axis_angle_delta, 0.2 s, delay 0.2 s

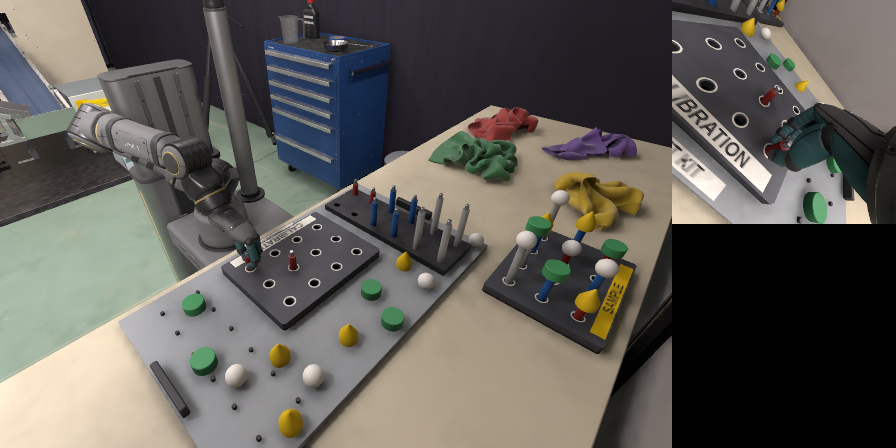R 332 -79 53, 0 0 -100, 100 9 0, 8, tips 13 27 104, 20 46 106, 5 49 105. Base. Camera 799 -297 514, -57 55 -61, 70 71 -1

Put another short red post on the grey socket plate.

position: 0.0 0.0 0.0; gripper: 1.4; thumb: 0.1 -0.4 0.0; index: 0.0 0.4 0.0; middle: 0.0 0.4 0.0
